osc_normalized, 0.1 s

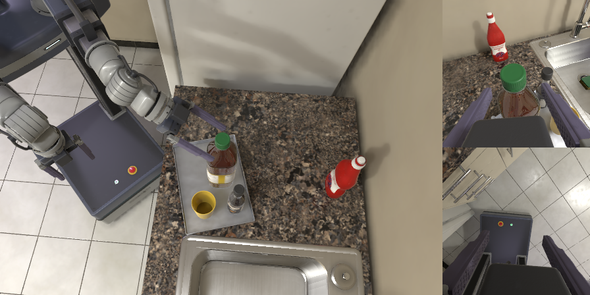R 458 -69 1060, 0 0 -100, 0 -100 0, 80. L 678 228 1163, 71 43 -57, 51 -86 -1, 74. Camera 935 28 1882, -30 26 -92, 65 76 0

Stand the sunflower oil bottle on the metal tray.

[0.000, 0.000, 0.000, 0.000, 0.000, 0.000, -1.00, -0.079, -0.048, -0.001, 0.000, 0.000, 0.000, -0.99]
